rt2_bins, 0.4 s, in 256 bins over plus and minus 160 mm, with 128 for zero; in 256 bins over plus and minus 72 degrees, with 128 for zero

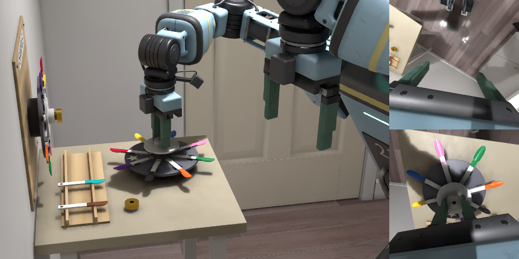R 433 -442 73, 0 0 -100, 2 100 0, 29. L 475 53 322, 0 0 -100, 0 100 0, 110. Base. Camera 1056 701 735, -47 -76 -44, -85 53 0

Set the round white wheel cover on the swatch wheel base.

0 128 128 118 128 128 128 201 128 128 128 128 128 128 0 128 128 128
